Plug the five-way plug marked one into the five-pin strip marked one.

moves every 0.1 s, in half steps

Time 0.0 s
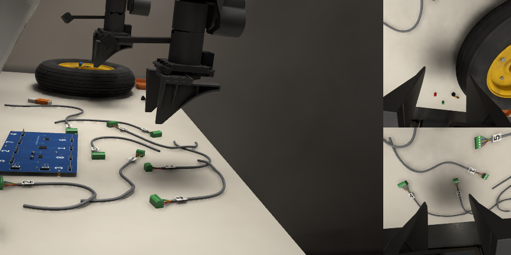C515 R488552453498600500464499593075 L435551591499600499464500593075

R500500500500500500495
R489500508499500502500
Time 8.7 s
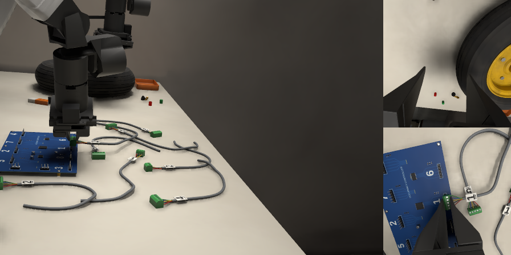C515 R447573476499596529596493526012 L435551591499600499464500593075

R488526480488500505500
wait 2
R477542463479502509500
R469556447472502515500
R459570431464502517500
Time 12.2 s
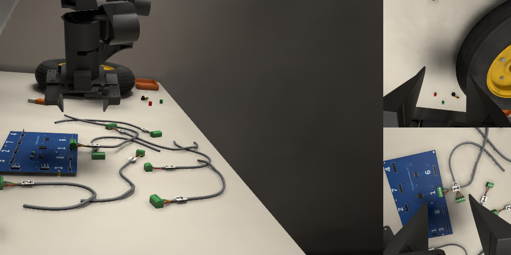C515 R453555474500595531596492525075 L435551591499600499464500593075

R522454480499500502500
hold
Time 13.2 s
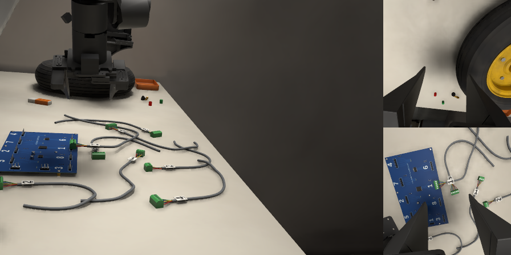C515 R455550471500595530597493525075 L435551591499600499464500593075

hold
hold
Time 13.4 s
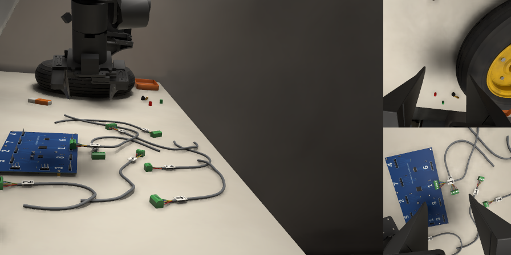C515 R455550471500595530597493525075 L435551591499600499464500593075

done
